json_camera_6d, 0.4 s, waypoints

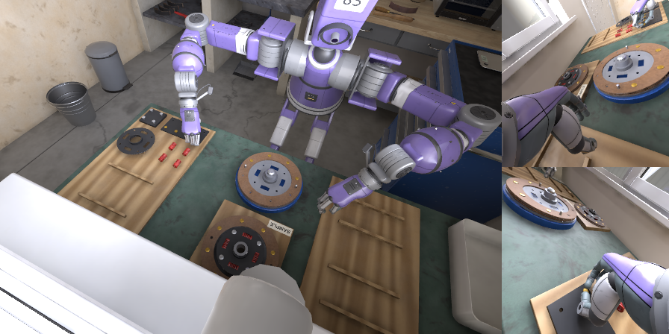R -208 -98 946, -7 59 80, 14 80 -58, 1, tips 18 34 106, 18 57 107, 7 43 72, -10 40 64. L 246 117 754, -7 59 80, 93 -25 27, 43, tips 14 -18 124, 23 -75 126, 6 -76 126, -10 -40 66. Base. Camera 730, 7 -59 -80
{"right": {"position": [-0.208, -0.098, 0.946], "rotation": [0.987, -0.071, 0.142, 0.141, 0.803, -0.579], "gripper": 0.001, "thumb": [0.018, 0.034, 0.106], "index": [0.018, 0.057, 0.107], "middle": [0.007, 0.043, 0.072], "ring": [-0.010, 0.040, 0.064]}, "left": {"position": [0.246, 0.117, 0.754], "rotation": [-0.360, -0.766, 0.532, 0.930, -0.252, 0.268], "gripper": 0.043, "thumb": [0.014, -0.018, 0.124], "index": [0.023, -0.075, 0.126], "middle": [0.006, -0.076, 0.126], "ring": [-0.010, -0.040, 0.066]}, "base": [0.000, 0.000, 0.000]}

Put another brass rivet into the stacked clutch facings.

{"right": {"position": [-0.208, -0.104, 0.940], "rotation": [0.987, -0.071, 0.142, 0.141, 0.804, -0.578], "gripper": 0.000, "thumb": [0.018, 0.038, 0.104], "index": [0.019, 0.052, 0.106], "middle": [0.007, 0.043, 0.069], "ring": [-0.010, 0.040, 0.060]}, "left": {"position": [0.246, 0.117, 0.754], "rotation": [-0.360, -0.766, 0.532, 0.930, -0.252, 0.268], "gripper": 0.043, "thumb": [0.014, -0.018, 0.124], "index": [0.023, -0.076, 0.126], "middle": [0.006, -0.076, 0.126], "ring": [-0.010, -0.040, 0.066]}, "base": [0.000, 0.000, 0.000]}
